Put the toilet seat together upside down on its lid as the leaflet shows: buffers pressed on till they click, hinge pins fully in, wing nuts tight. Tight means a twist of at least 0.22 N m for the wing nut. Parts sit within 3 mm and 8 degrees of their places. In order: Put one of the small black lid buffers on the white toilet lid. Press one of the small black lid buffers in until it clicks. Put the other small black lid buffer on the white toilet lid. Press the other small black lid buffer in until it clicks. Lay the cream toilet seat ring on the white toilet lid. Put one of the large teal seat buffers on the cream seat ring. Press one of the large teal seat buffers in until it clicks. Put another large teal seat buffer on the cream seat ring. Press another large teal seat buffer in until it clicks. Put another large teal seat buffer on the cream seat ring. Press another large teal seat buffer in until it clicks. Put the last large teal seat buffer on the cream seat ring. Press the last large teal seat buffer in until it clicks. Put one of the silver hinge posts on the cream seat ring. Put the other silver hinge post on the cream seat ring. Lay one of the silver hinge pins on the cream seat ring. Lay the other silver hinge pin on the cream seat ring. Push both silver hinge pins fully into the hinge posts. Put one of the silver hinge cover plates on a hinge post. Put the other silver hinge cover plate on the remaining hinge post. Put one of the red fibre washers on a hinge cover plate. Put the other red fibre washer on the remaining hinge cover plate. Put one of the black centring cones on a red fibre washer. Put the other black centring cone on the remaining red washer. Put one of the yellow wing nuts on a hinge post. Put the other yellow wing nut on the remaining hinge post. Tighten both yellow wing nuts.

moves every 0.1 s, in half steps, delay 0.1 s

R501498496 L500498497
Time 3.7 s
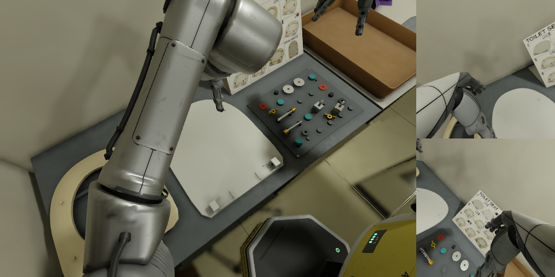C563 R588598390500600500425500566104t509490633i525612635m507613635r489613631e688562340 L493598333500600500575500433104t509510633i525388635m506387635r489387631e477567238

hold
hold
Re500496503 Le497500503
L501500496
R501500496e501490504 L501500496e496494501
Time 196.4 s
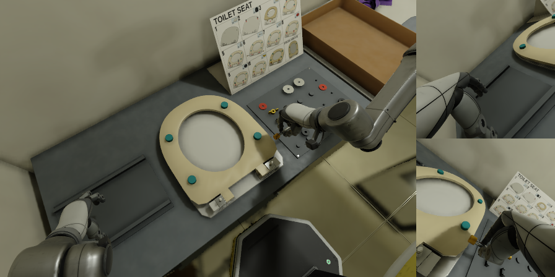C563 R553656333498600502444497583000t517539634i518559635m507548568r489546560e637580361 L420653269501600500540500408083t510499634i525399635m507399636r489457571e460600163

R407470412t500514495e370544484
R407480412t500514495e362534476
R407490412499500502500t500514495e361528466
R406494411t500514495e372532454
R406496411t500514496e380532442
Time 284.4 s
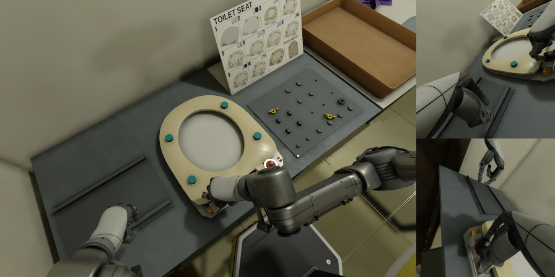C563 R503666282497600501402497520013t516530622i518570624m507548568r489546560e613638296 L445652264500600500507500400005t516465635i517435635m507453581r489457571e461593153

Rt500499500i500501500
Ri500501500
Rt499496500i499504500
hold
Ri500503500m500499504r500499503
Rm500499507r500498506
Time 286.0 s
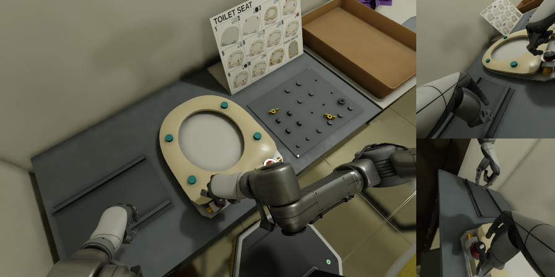C563 R506657285496600501402496520020t516525622i517576624m507547580r489543571e615637301 L444652264500600500507500400005t516465635i517435635m507453581r489457571e462593153

R597474571
R604488578i500501500
R606494582
R606496582e614464549
R606498579
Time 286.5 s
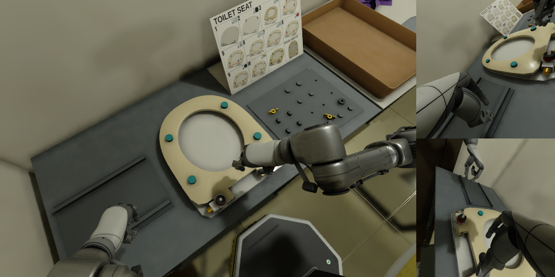C563 R532652305496600501402496520022t515524622i517577624m507547580r489543571e644631313 L445652264500600500507500400005t516465635i517435635m507453581r489457571e462593153

R604496581
R604496581
R607498581
R606500579
R603504580
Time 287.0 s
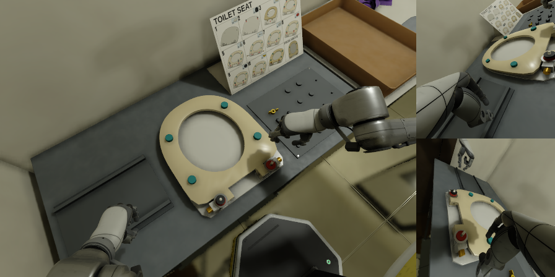C563 R561651327496600501402496520022t515524622i517577624m507547580r489543571e678612320 L445652264500600500507500400005t516465635i517435635m507453581r489457571e461593153

R603510580
R604516578
R604518578501500498500
R603518580
R603516580
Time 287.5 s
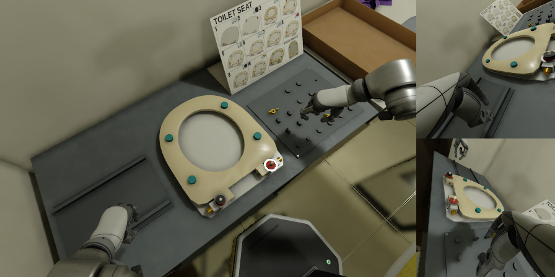C563 R589655349497600501402497519022t515524622i517577624m507547580r489543571e700584323 L445652264500600500507500400005t516465635i517435635m507453581r489457571e461593153

R604516578500500500500
R601516579
R598516577
R597516574e488418535
R584516565e493458517
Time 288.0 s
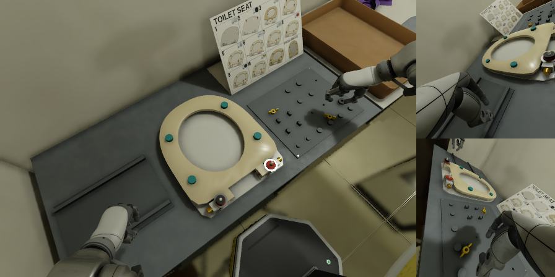C563 R617660371496600501402496519022t515524622i517577624m507547580r489543571e703557330 L445652264500600500507500400005t516465635i517435635m507453581r489457571e461593153

R557516544e499500502
R534516521e499520497
R515508506
hold
hold
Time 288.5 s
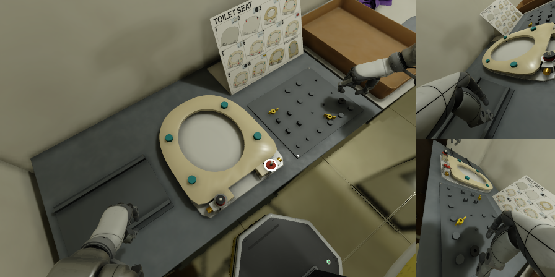C563 R629664380497600501402496519022t515524622i517577624m507547580r489543571e703558330 L445652264500600500507500400005t516465635i517435635m507453581r489457571e462593153

hold
hold
R498520499
R497542498
R499552497
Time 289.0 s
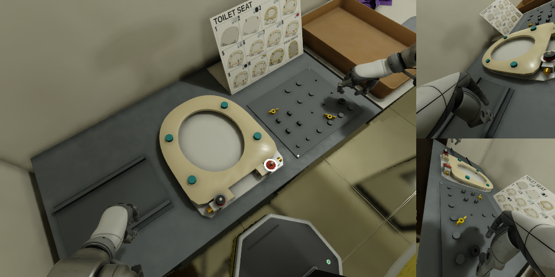C563 R628667380497600501402497519022t515524622i517577624m507547580r489543571e702562330 L445652264500600500507500400005t516465635i517435635m507453581r489457571e461593153

R499548497
R499536497
R499524497
hold
R501502498
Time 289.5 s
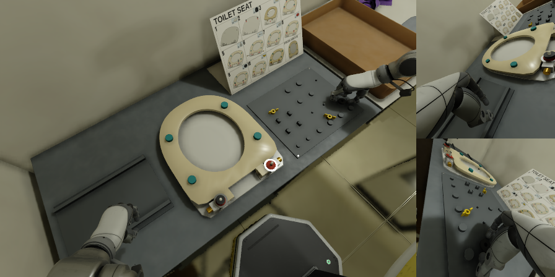C563 R628677380497600501402497519022t515524622i517577623m507547580r489543571e700570329 L445652264500600500507500400005t516465635i517435635m507453581r489457571e461593153

Rt500503501i500496500
R501500498498500499500t500504501i500495500
Rt501504500
Rt501505500i501495500
Ri501495500
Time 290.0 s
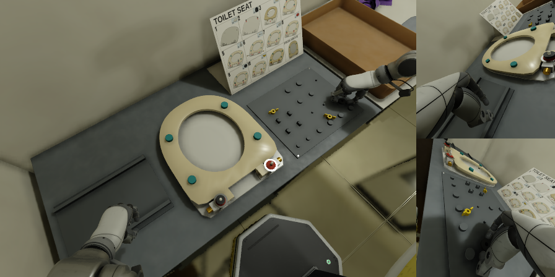C563 R628677380497600500402497520016t516528622i518573623m507547580r489543571e700570330 L445652264500600500507500400005t516465635i517435635m507453581r489457571e461593153

Rt501504500
Rt500501500i500499500
Rt500505499i500496498m500500498r500500498
Rt500508498i501492497m500500496r500500497
Rt500509498i501491497r500500497
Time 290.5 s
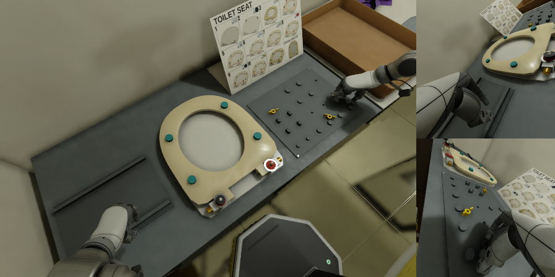C563 R628677380497600500402497520012t516530622i518570623m507547579r489543570e700570330 L445652264500600500507500400005t516465635i517435635m507453581r489457571e461593153

Rt501509498i502491497m500500496r500500497
Rt501509498m500500497r500500497
Rt500509498m500500497r500501497
Rt501509498i501491497m500500497r500501497
hold
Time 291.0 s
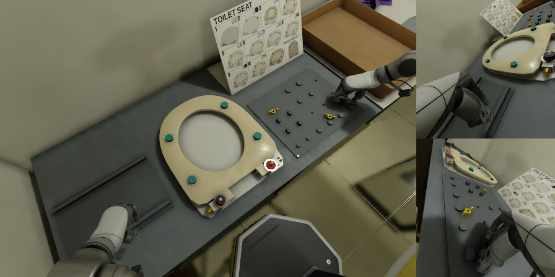C563 R628677380497600500402497520011t517531622i519569623m507547573r489544565e700570330 L445652264500600500507500400005t516465635i517435635m507453581r489457571e461593153

R499490497t501509498m500500497r500501497
R499472497
R485454487t500509498m500501497r500501498
R457444463
R432446444
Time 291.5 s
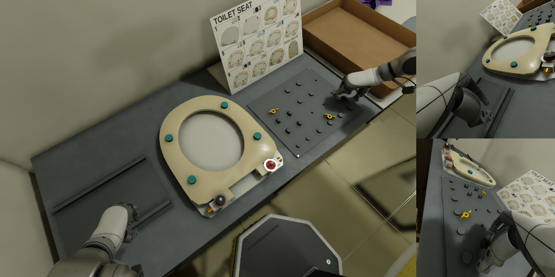C563 R625671378498600500402498520011t516531622i518569623m507547569r489546561e701563330 L445652264500600500507500400005t516465635i517435635m507453581r489457571e461593153

R417458431t500509498m500501499r500501499
R408470425t500509497
R407480424
R407484424
R405484426
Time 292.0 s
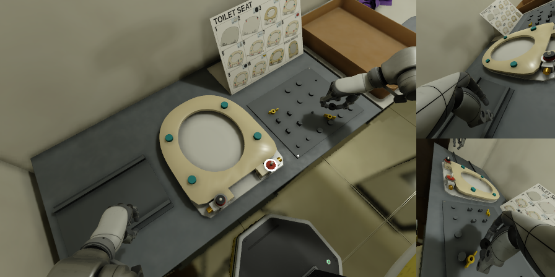C563 R601661359498600500402498519012t517531622i518569623m507549568r489547560e701580324 L445652264500600500507500400005t516465635i517435635m507453581r489457571e461593153

R407484424
R407482424
R408482425
R408484422
R408484422
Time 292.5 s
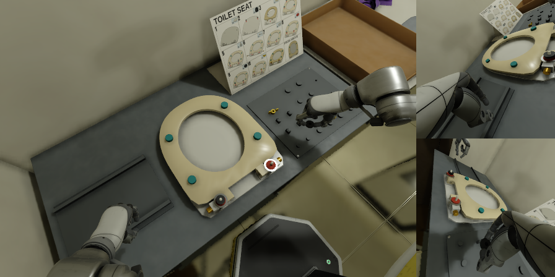C563 R575657339498600500402498520012t517531622i518569623m507549568r489547560e686605320 L445652264500600500507500400005t516465635i517435635m507453581r489457571e461593153

R407484424
R408488425
R412498427
R431510441
R460520463
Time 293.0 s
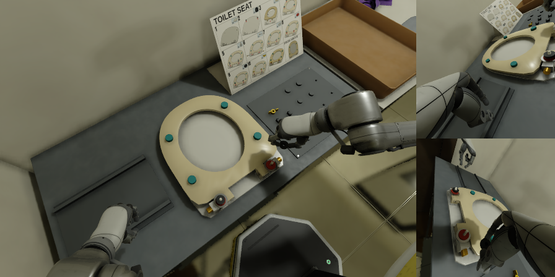C563 R550655319498600500402498519012t517531622i518569623m507549568r489547560e660625315 L444652264500600500507500400005t516465635i517435635m507453581r489457571e461593153

R484522484
R499510494499500502500
R503502499
hold
hold
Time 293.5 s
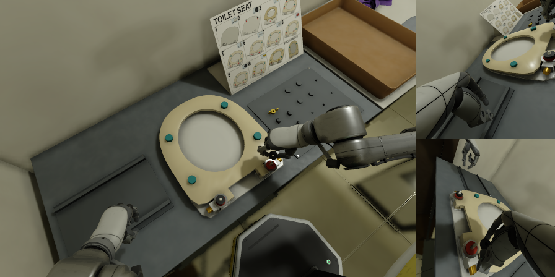C563 R546659315497600500402498520012t517531622i518569623m507549568r489547560e658627313 L445652264500600500507500400005t516465635i517435635m507453581r489457571e462593153

R503498499
hold
hold
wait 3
R504498501
hold
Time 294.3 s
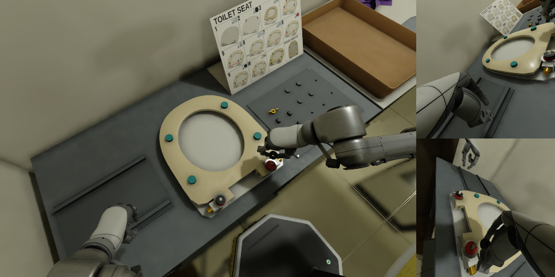C563 R546659315497600500402498520012t517531622i518569623m507549568r489547560e658627313 L444652264500600500507500400005t516465635i517435635m507453581r489457571e461593153

hold
hold
R500502486
R496504473500502500500
R497506479
R501508491
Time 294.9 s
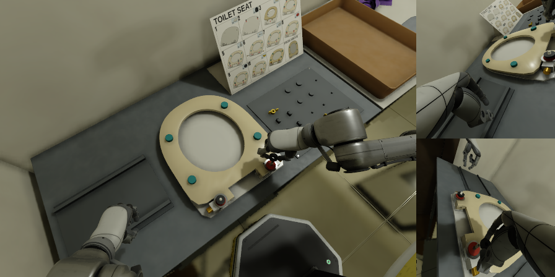C563 R546659312497600500402498520012t517531622i518569623m507549568r489547560e657629310 L445652264500600500507500400005t516465635i517435635m507453581r489457571e461593153

R504508498
R503508499
R503508499
R503510499
hold
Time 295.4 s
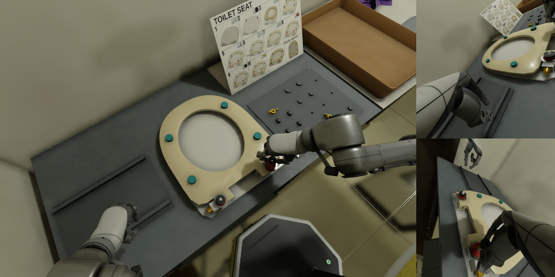C563 R546661312497600500402497520011t517531621i518569623m507549568r489547560e657629309 L445652264500600500507500400005t516465635i517435635m507453581r489457571e461593153

hold
hold
hold
hold
R504500498
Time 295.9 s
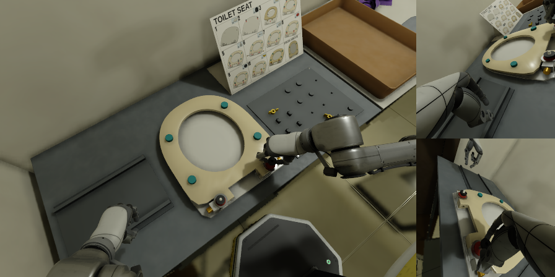C563 R546662312498600500402498520011t517531621i518569623m507549568r489547560e658629309 L445652264500600500507500400005t516465635i517435635m507453581r489457571e461593153

R505500496
hold
R504502498
hold
R503504499
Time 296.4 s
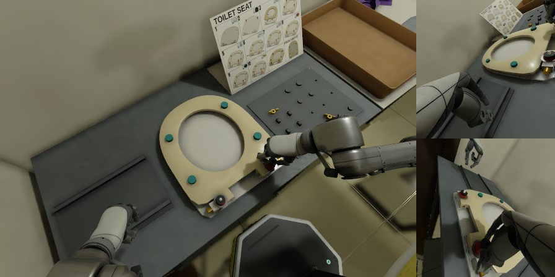C563 R546663311498600500402498520011t517531621i518569623m507549568r489547560e658629308 L444652264500600500507500400005t516465635i517435635m507453581r489457571e461593153

hold
hold
hold
R503506499
R501512498
